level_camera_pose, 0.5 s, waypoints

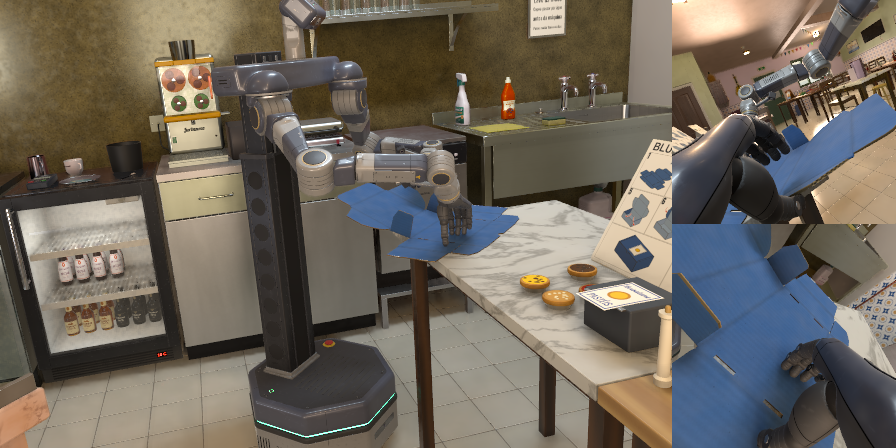R 264 498 1528, 1 100 0, 42 0 91, 74, tips 15 1 124, 21 92 125, 5 89 124, -12 91 122, -27 93 108. L 200 432 1847, -40 72 -57, 7 64 76, 49, tips 14 -13 124, 21 -77 125, 4 -78 125, -12 -78 122, -28 -80 109. Base. Camera 1335, -2 28 96, 100 8 0
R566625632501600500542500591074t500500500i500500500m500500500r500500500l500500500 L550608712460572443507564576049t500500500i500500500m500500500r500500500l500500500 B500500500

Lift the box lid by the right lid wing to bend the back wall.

R566627632500600500542500591053t500508501i500495501m499500501 L564593703460571443473551582033t501494500
